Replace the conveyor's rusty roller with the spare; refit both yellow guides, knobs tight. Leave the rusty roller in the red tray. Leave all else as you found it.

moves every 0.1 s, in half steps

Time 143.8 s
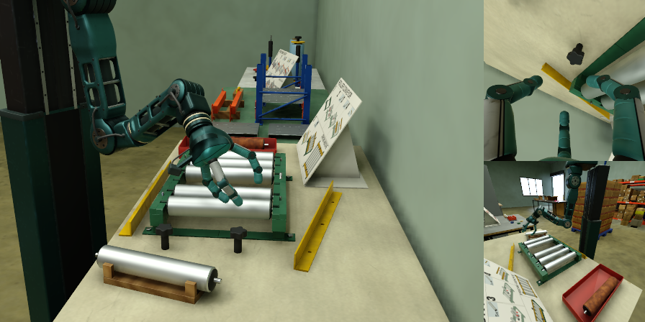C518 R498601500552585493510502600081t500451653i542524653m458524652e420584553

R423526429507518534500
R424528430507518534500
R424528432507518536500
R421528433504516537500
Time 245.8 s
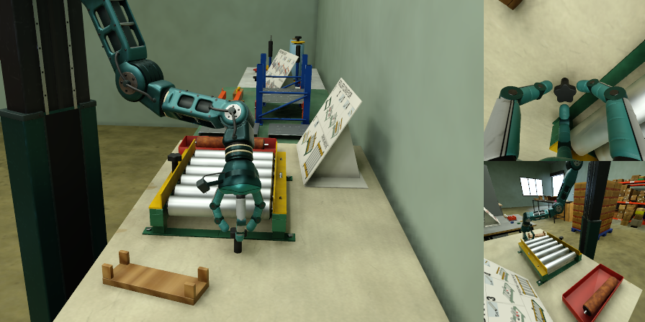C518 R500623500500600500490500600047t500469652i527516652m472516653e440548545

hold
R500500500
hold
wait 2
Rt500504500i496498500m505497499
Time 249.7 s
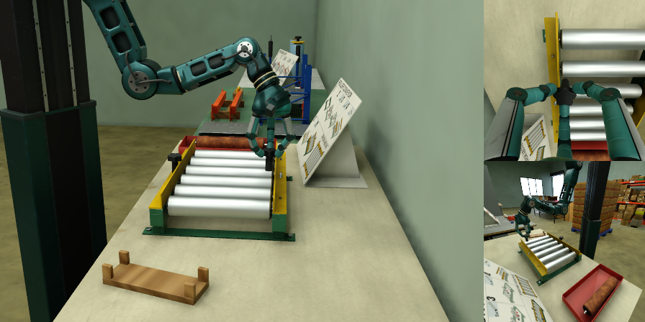C518 R519590546500600499415500552031t500477651i521512651m479512652e440550558

R537500595502452501500i482492492
R534506592502454501500t500512495i482492492
R531512582503458499500i482492492
R524520561503464499500i482492492
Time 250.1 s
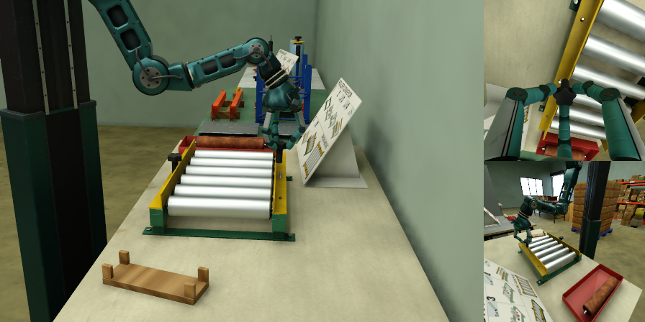C518 R527592565500600499402500522031t500477651i521512652m479512652e445548562

R513528536503472499500i482492492
R505530516501480498500i482492492
R501526503501486498500i482492492
R499518497i482492492
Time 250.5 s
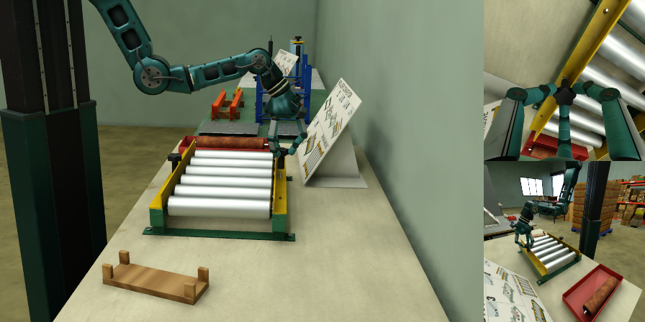C518 R528598568500600500400500508031t500477651i521512652m479512652e445548563

R499510497500496500500i482492492
R500504500500498500500i482492492
Ri482492492
Ri482492492m519489489
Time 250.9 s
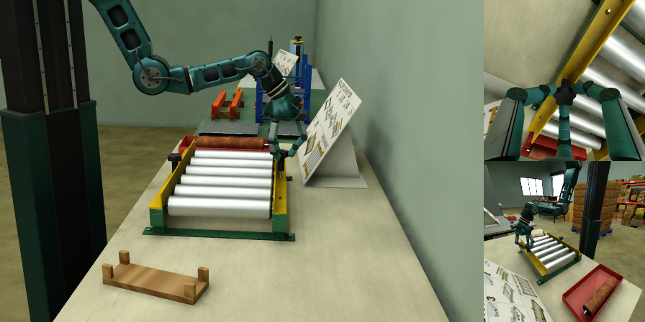C518 R528599568500600500400500507031t500477651i521512652m479512652e445548563

Ri482492492
Ri482493492
Ri482493492m519489490
R500500500502500501500i482493492
R501504498506504500500i482493492
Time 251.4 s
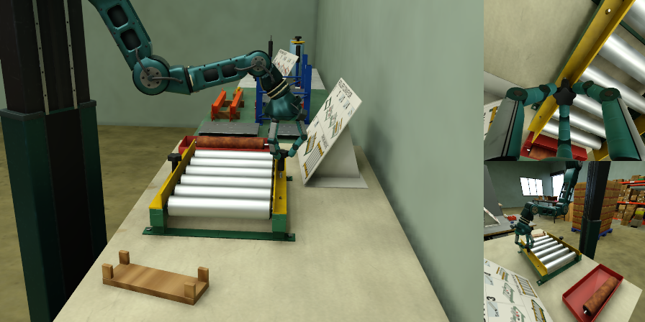C518 R528599568500600500400500507031t500477651i521512652m480512652e445548563

R501508496511506499500i482493492
R499512496i482493492
R499514497504502499500i482493492
R500516500i482493492
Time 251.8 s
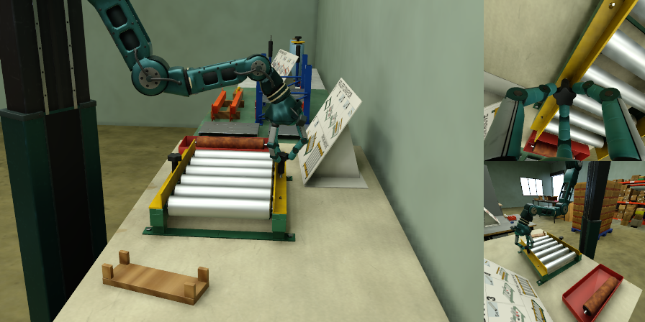C518 R528601568500600506400500510031t500477651i521512652m480512652e444548562

R500514500500506500500i482493492
R500508500500542500500i482493492
R498504499500580500500i482493492
R498504499500600500500i482493492
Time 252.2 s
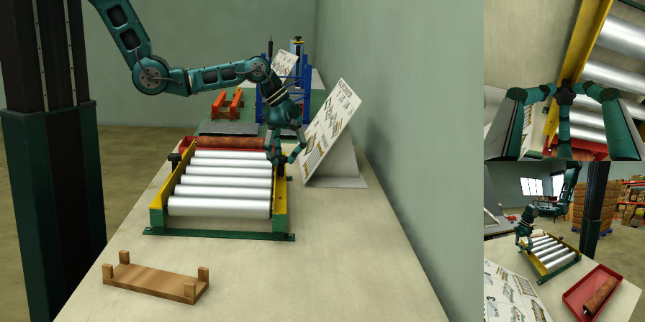C518 R528603568502600506408500538031t500477651i521512651m479512652e445548563

R498502499499604502500i482493492
R498502499499604502500i482493492
R497502501497604501500i482493492
R497502501497602501500i482493492
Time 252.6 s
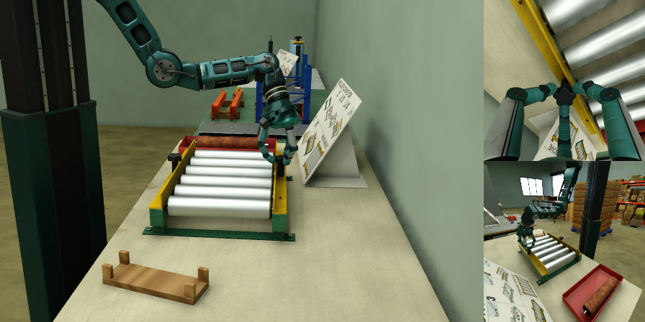C518 R527603568505600504451499587031t500477651i521512651m479512652e452543568

R497502501499604502500i482493492
R499502502500604500500i482493492
R499502502500596500500i482494492
R497502501499560502500i482494492m519489489
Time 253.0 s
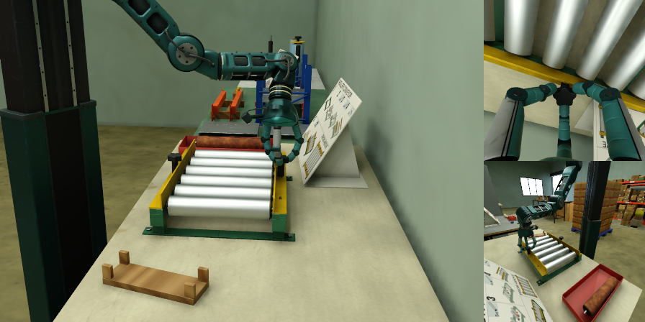C518 R527603568506600498532500595031t500477651i521512651m479512652e466533572

R498502499499522502500i482494492
Ri482494492
Ri482494492m519489490
Ri482494492
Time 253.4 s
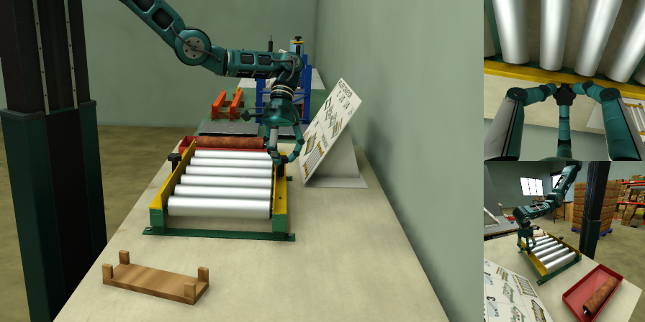C518 R527603568505600497541501591031t500477651i521512651m479512652e468531572

Ri482494492
Rt500509497i486495495m515491493
Rt500503499i495498499m505497498
Rt500499500i501500500m499500500
Rt500499500
R500502500t500498500i502501500m499500500
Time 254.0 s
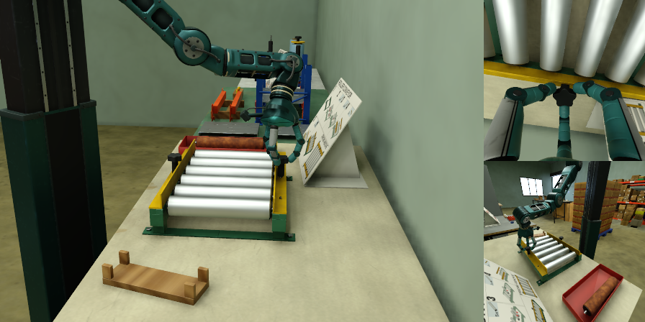C518 R527603568505600497541501591035t500475652i522513652m477513652e468531572

Rt500497500i502501500m499501500
Rt500497500i503502500m498501500
Ri502501500
Rt500499500
Rt500498500i501501500m499501500
R502498501502500501500
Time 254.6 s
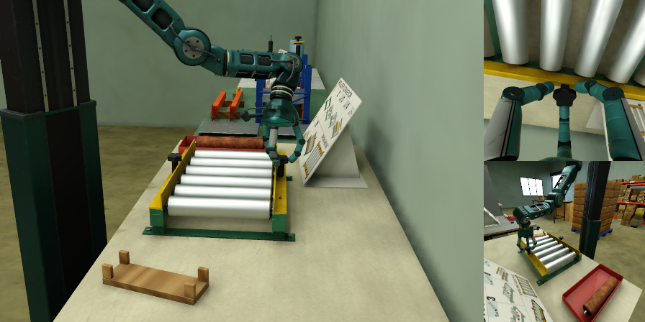C518 R527603568505600497541500591041t500472652i525514652m475515652e468531572

R504490501504500506500t500498501i502501501m499501500
R506480500505500510500
R504474499
R501474498t500499500
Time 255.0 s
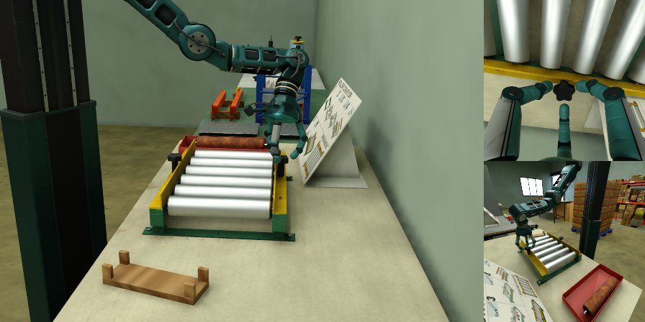C518 R528599568500600500541500591044t500470653i526515653m474515652e471528572

R498482499
hold
hold
hold
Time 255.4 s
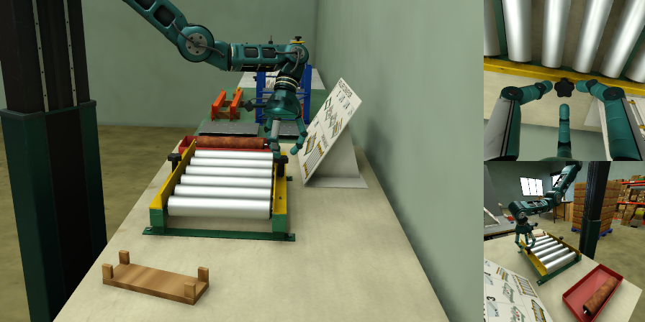C518 R527597568500600500541500591045t500469652i526515653m474515652e471529572

R502500501500458500500t500503500i497498500m502499500
R502500501500414500500t500508500i492496500m507496500
R496502499500396500500t500504500i498499500m502499500
R496500499500396500500t500505498i493496497m507496498
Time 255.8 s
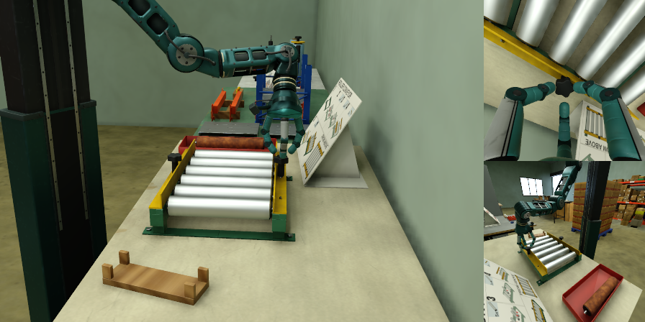C518 R528597568500600500493500600034t500475652i522513653m478513652e462536571

R498500499500396500500t500502500i497499500m502499500
R500500500500396500500t500504500i496498500m503498500
R499502497500396500500i498499501m502499501
R498502499501396498500t500501500i499500500m501500500
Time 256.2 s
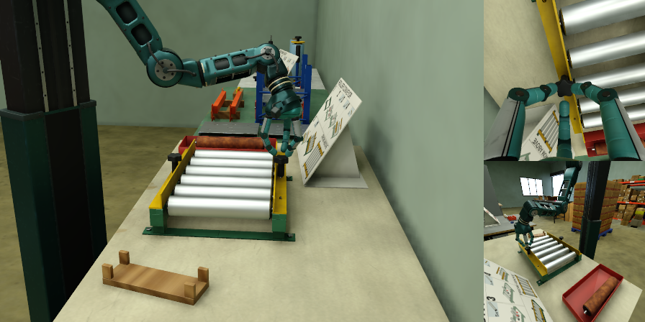C518 R528597568499600500425499566027t500478652i518511652m481511652e450545567

R498500499501396498500t500506498i492495497m508495497
R499498497501402498500t500501500i499499500m502499500
R501500498501438498500t500502500i496498499m504498499
Rt500507498i491495496m509495496
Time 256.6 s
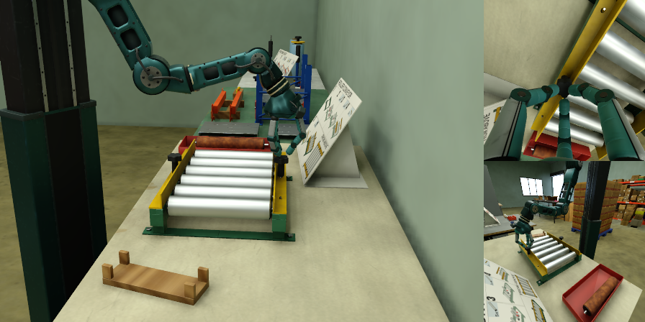C518 R528597568500600500400500508019t500481652i515508651m485509651e445548563

R500500500500496500500t500501500i499500500m501500500
R500500500t500498501i504503502m496502502
hold
hold
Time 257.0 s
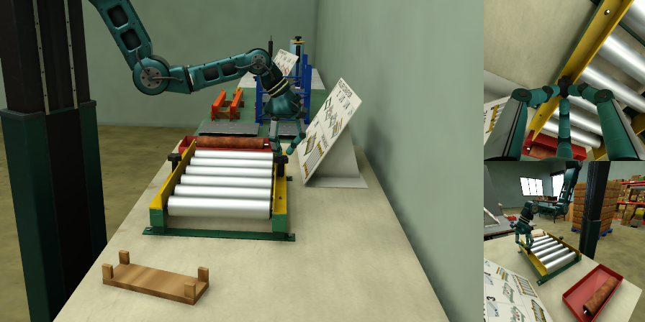C518 R528597568500600500400500506019t500482652i515509652m485509652e445548563

hold
hold
R498500499
hold
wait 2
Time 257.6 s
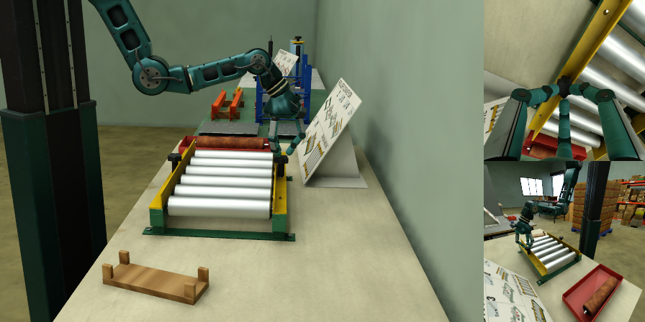C518 R527597568500600500400500507021t500481652i516509652m483510652e444548563

R500512500
R500520500500508500500
R500516500499544502500
R498514499501582503500
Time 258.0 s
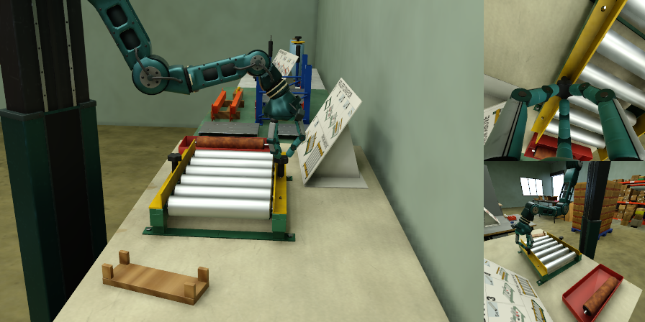C518 R527598568500600500402500519021t500481652i516509652m484509652e445547564

R500514500499602502500
R499514502499608502500i502501501
R499512502497608501500i502501502m499500502
R500512500497608501500i502501502
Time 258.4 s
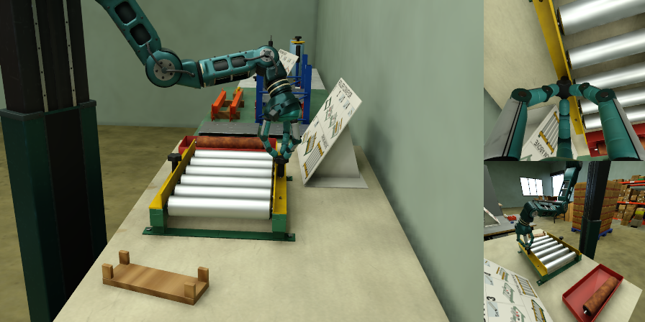C518 R527599568500600501442499581020t500481652i516509651m484509651e453543568

R500512500499608502500i503502502
R500512500499608502500
R500514500499608502500i503502502m498501502
R498510499499602504500
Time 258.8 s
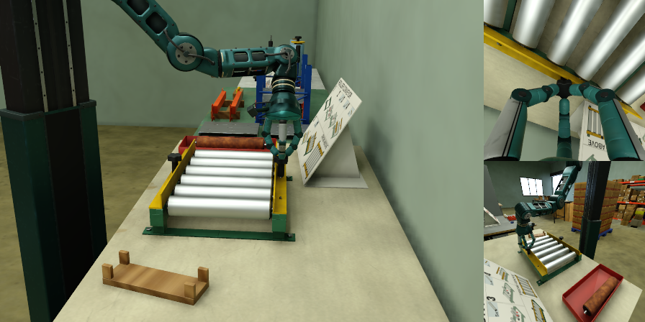C518 R528599568501600501516499599020t500481652i516509652m485509652e466533571

R498502499499566504500m497502502
R498494499499518504500
R498492499499462502500i503502502m496502502
R498494499500418500500i501501501m498501501
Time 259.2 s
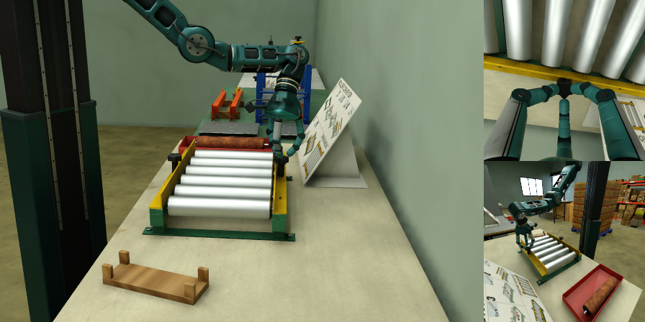C518 R528598568500600500532500595024t500481652i518511654m482510654e469530572

R496498499500398500500i499499499m500500499
R496498499500394500500m501499499
R498500499501394498500
R500502500501394498500
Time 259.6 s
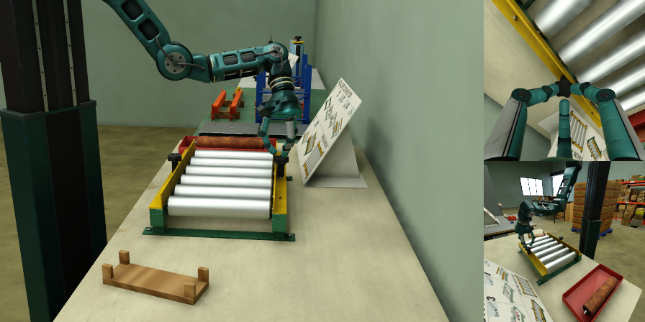C518 R527597568500600501457499590023t500481652i517510653m483510653e456541569

R500502500500394500500
R498500499500394500500
R499500497501394498500
R499502497501402498500
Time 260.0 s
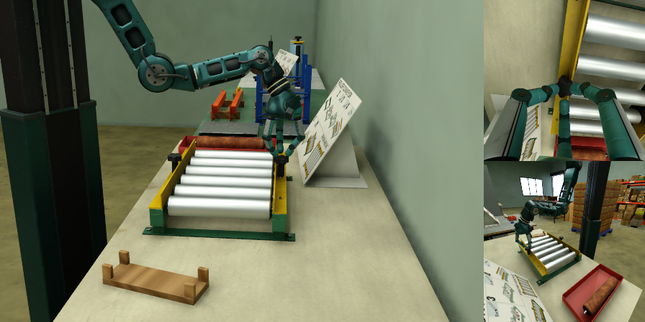C518 R527597568499600500406499534023t500481652i517510653m483510653e446547565

R501510498501438498500
R501518498501484498500
R500518500500540500500
R497514501501584503500
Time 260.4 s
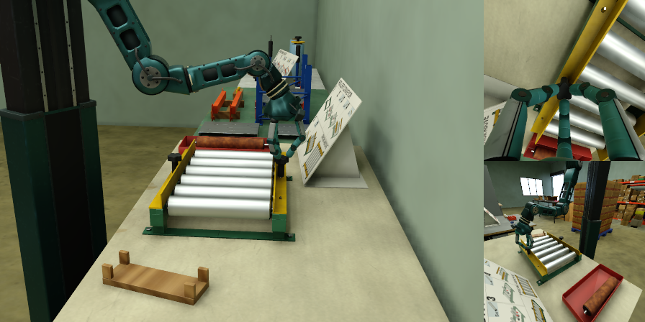C518 R528599568501600500402501519022t500481652i516509651m482510653e445548564

R499514502501604503500
R499512502499608502500m501499499
R499512502498608499500
R501512503498610499500i501501502
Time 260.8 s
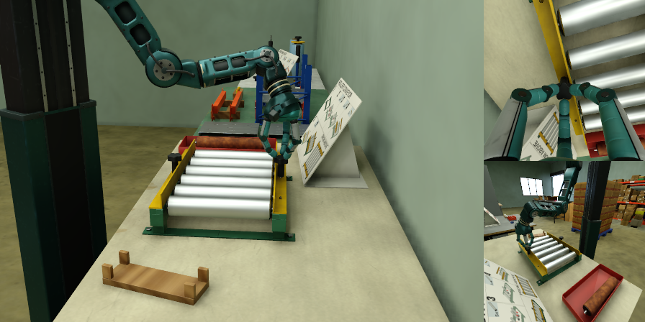C518 R527599568500600501441500581022t500481652i516509651m483510652e453543568

R501512503499610502500
R502512501499608502500m502499499
R502512501497610501500t500505498i497498499m507496497
R502510501497602501500t500509496i492495496m511493494
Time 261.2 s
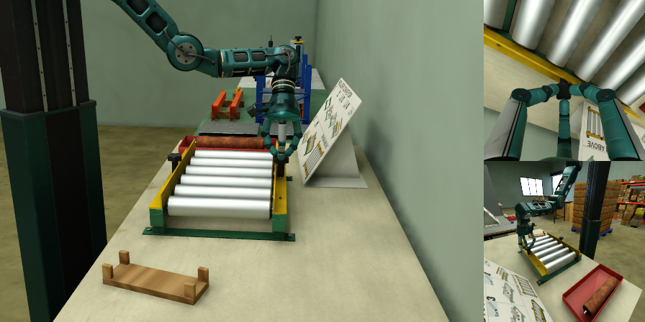C518 R527599568500600501516499599021t500481652i516509651m483510652e466533571

R503500499497566501500t500510496i490494495m513492493
R498490499497520501500t500510496i492495496m513492493
R498488499500462500500
R497490501500418500500t500507497i502501501m509495495
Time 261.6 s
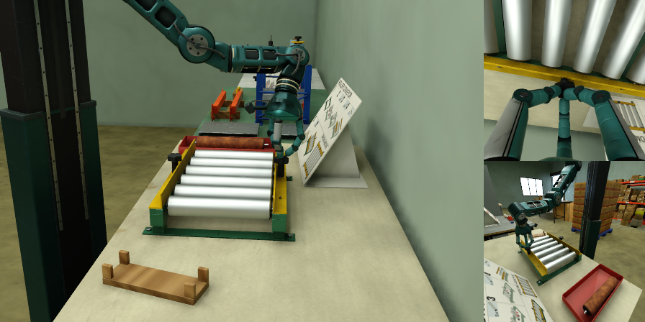C518 R528598568500600501532499595003t500488649i506504646m492505648e469530571

R494496500498398499500t500492503i511506506m492505504
R496498499498394499500t500491504m491505505
R499500497500394500500
R501502498500394500500
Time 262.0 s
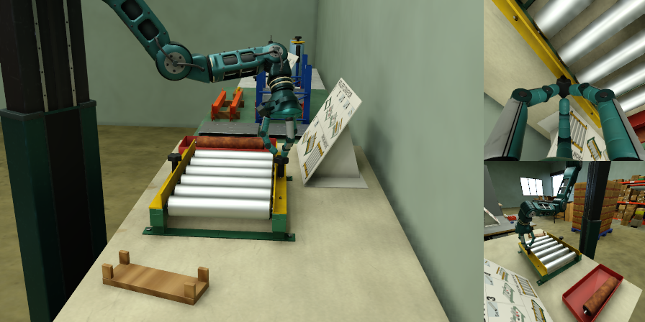C518 R527597568500600500457500590020t500481652i516509652m485509652e456541570

R501502498500394500500
R499500497500394500500
R498500499501396498500
R498502499501402498500
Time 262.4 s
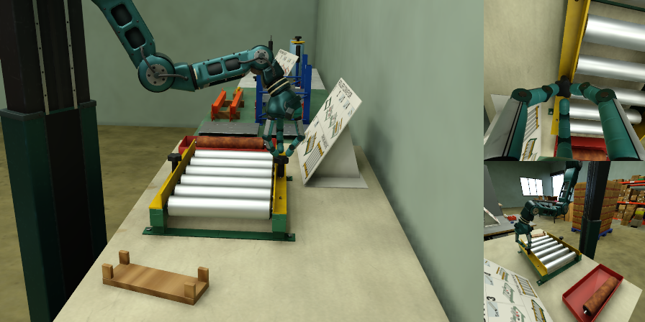C518 R527597568499600500406500534021t500481653i517510652m484509652e446547565

R501510498501438498500
R503520499500484500500
R498518499502540501500
R496514499501582503500m499501501
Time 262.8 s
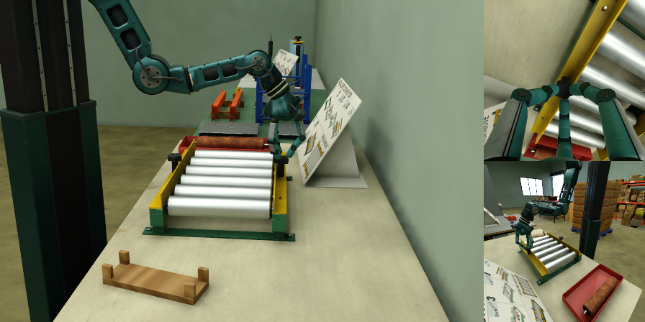C518 R528599568501600500402501519021t500481653i516509652m484509652e445548564

R497514501499604502500
R499512502499608502500i502501502
R500512500499610502500m498501502
R500512500497610501500
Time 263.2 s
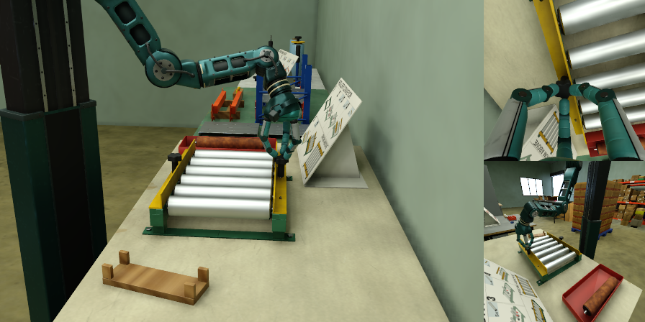C518 R527599568500600501441499581020t500481652i515509651m485509652e453543568

R500512500497610501500m497502502
R500512500497610501500i503502502
R500512500499608502500
R500512500499600504500i503502503m496502502
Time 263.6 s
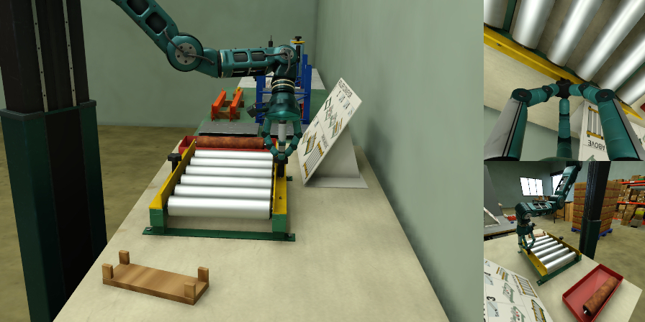C518 R527599568501600501516499599020t500481652i515509651m485509652e466533571

R501512498497566503500i504502503
Rm495503503
R499512497497506501500
Ri505503503
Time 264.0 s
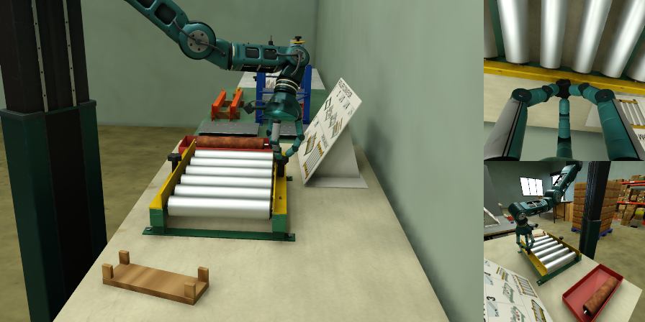C518 R527599568500600500543500590020t500481652i515509652m485509652e472527572

R499510497
R499502497m494503503
R501494498499494502500i506503503
R500492500500458500500m494503502
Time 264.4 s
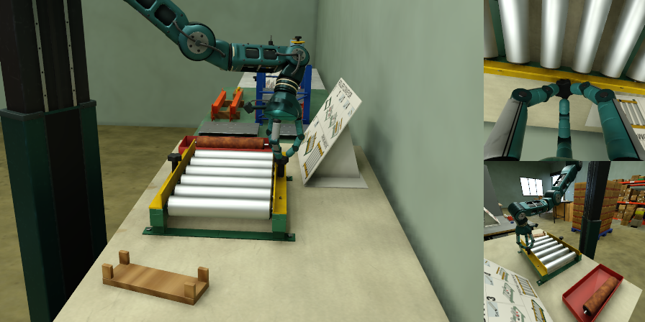C518 R528598568500600501541499591024t500481652i519511654m482510653e471528571

R498496499500418500500i499500499
R496498499498398499500i497498498m502499499
R496498499498394499500m504498498
R498500499500394500500
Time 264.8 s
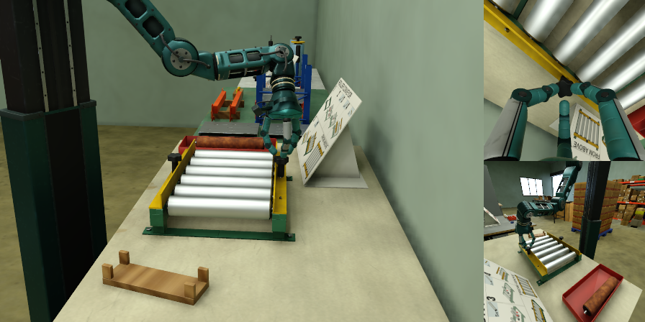C518 R527597568500600500475500597025t500481653i518510653m481511654e459539570

R500502500500394500500
R501500498501396498500
R499500497501394498500
R499500497501394498500
